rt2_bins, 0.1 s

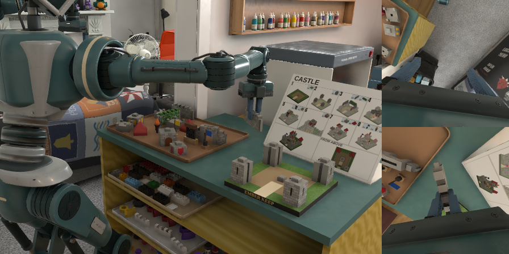R 414 -573 934, 0 0 -100, 59 -81 0, 16. L 478 233 1102, 0 0 -100, 0 100 0, 110. Base. Camera -820 -830 1322, 88 35 -33, 38 -93 2

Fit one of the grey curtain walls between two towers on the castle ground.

0 114 115 131 128 128 114 235 128 128 128 128 128 128 0 128 128 128
